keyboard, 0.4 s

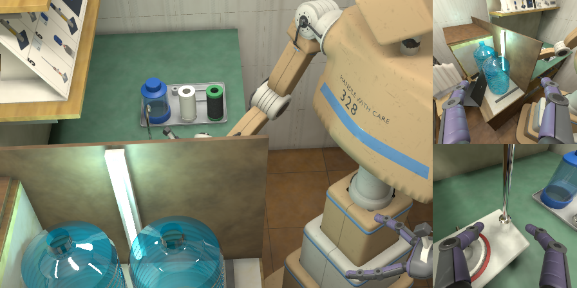R -231 1386 1207, -66 59 46, 58 1 82, 75, tips 0 -46 146, 0 45 146. L 271 985 598, -78 41 48, 52 -1 85, 126, tips 0 75 146, 0 -74 147. Base. Camera 1463, -2 75 66, 100 3 0

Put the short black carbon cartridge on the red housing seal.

R> d27 r27 w5 q5 L> s1
